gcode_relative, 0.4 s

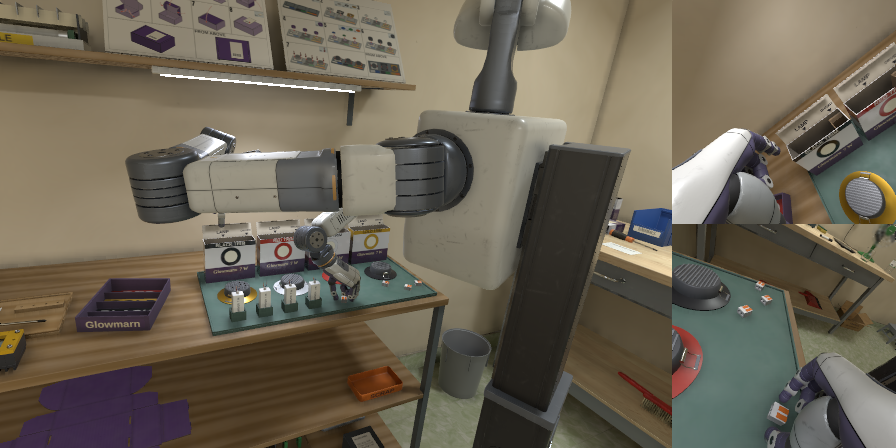R 403 -105 23, 11 -14 -98, -78 -63 0, 17, tips 15 24 124, 15 70 126, 6 43 74, -10 40 67, -21 39 60. L 653 144 252, 0 0 -100, -91 43 0, 72, tips 15 12 123, 15 -105 124, 6 -43 75, -10 -40 66, -21 -39 60. Camera -190 697 564, 60 -74 -31, -76 -64 7

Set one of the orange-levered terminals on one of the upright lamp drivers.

T1 G91 G1 X-0.7 Y0.6 Z-0.3 A0.0 B0.0 C0.0 S10.8
T1 M100 (thumb) -0.1 4.2 1.0
T1 M100 (index) -0.3 -5.7 0.7
T2 G91 G1 X0.0 Y0.0 Z0.0 A0.0 B0.0 C0.0 S71.8
